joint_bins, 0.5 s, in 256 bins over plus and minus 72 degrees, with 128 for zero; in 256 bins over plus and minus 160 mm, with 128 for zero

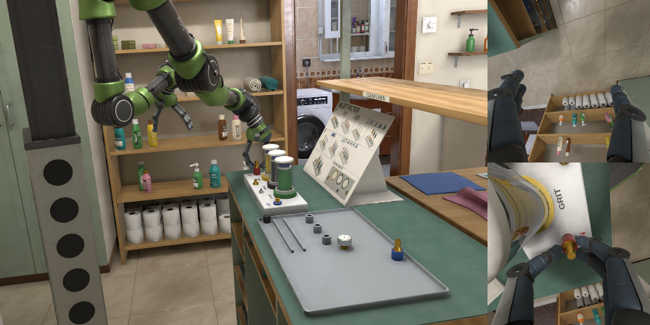R joints -43 39 37 -36 -68 -98, 552 153 928, -9 2 -100, -88 47 9, 19, tips 0 -19 144, 12 19 147, -12 17 146. L joints 32 -6 120 -41 -113 -83, 344 462 1051, 17 10 -98, -78 62 -7, 126, tips 0 75 145, 12 -74 147, -12 -74 147. Torso joints 806. Base. Camera -161 -1171 1345, 43 86 -26, 89 -46 -5

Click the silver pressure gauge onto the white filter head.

129 117 174 132 99 108 82 128 120 129 128 135 128 128 135 128 128 128 128 128 128 128 255 128 128 128 128 128 128 128 128 128 128 128 128 128
